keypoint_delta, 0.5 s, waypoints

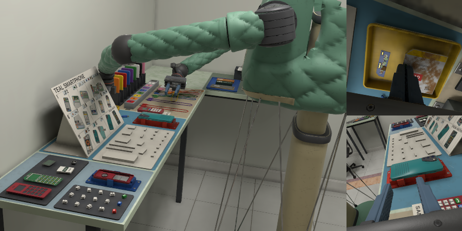R 29 604 2067, -21 33 -92, -97 0 23, 40. L -292 688 2014, 1 100 2, 13 -2 99, 2. Base. Camera 723, 2 33 94, 100 -7 0

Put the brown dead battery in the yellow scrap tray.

R499499500502502500501502499 L502515504497500511494499483 B500500500
